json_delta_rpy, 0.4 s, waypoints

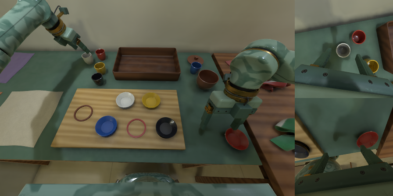R 324 -235 80, -35 2 -94, -1 -100 -2, 94. L 728 342 96, 34 -16 -93, -43 -90 0, 72. Base. Head 0 56. Camera 191 0 439, 56 0 -83, 0 -100 0

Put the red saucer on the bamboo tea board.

{"right": {"position": {"x": -22.4, "y": -87.9, "z": -5.2}, "rotation": {"roll": -0.4, "pitch": 0.2, "yaw": 0.2}}, "left": {"position": {"x": 0.0, "y": -0.1, "z": 0.1}}, "base": {"forward": 0.2, "left": 0.0, "turn_left": 0.0}}
